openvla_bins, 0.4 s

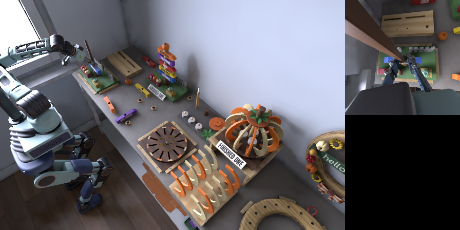R -509 -329 1450, 32 16 93, 81 46 -36, 28. Base. Camera 1053, -1 -62 -78

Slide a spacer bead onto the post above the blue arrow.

128 131 132 128 128 128 31 128 128 128
